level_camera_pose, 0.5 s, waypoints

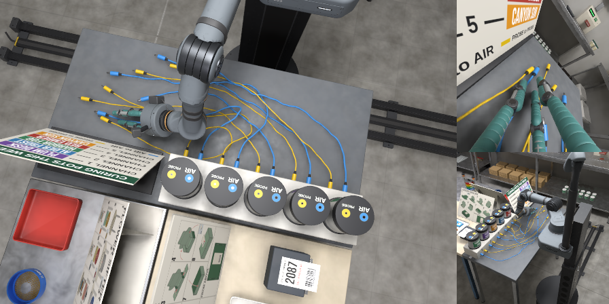R -320 1028 332, -83 50 23, -49 -86 13, 26. Base. Camera 1058, 3 98 20, 100 -3 0
R420757333417550523451414513026 B500500500

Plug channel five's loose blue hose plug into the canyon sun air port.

R420760333417550523451414513026
